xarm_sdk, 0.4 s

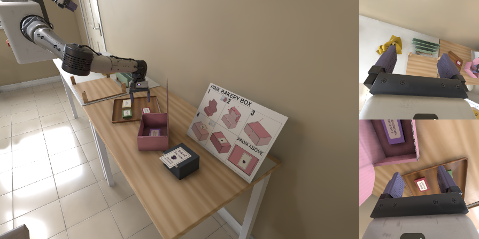R 374 -539 940, -12 -19 -97, -84 54 0, 77. L 358 359 1333, 80 -15 -58, -5 -98 18, 94. Base. Camera -70 -1465 1449, 52 67 -53, 79 -61 0
right.set_servo_cartesian([374.3, -539.2, 940.4, -179.7, -13.2, -123.0])
right.set_gripper_position(695)
left.set_servo_cartesian([357.7, 358.7, 1333.3, 162.7, -52.6, 10.7])
left.set_gripper_position(850)
base.move(0.0, 0.0, 0.0)

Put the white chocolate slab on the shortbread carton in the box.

right.set_servo_cartesian([379.2, -488.9, 937.8, -179.9, -13.0, -122.0])
left.set_servo_cartesian([357.8, 358.6, 1333.3, 162.6, -52.6, 10.7])
